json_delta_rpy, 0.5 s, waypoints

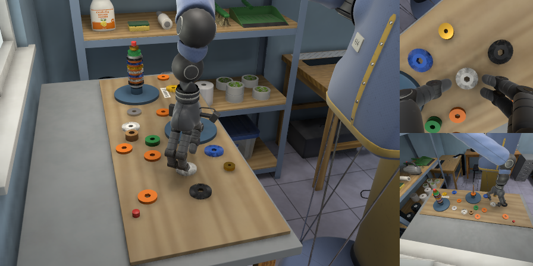R 646 76 53, 0 0 -100, 47 88 0, 60, tips 0 -42 167, 15 41 169, -15 41 169. Base. Camera 731 974 668, -11 -85 -51, -99 12 2

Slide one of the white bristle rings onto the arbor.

{"arm": {"position": {"x": 0.1, "y": 0.3, "z": -15.4}, "rotation": {"roll": 0.4, "pitch": -0.4, "yaw": -0.1}, "thumb": {"thumb_x": 0.0, "thumb_y": -0.8, "thumb_z": 0.4}, "index": {"index_x": 0.0, "index_y": -0.1, "index_z": 0.1}, "middle": {"middle_x": 0.0, "middle_y": -0.1, "middle_z": 0.1}}}
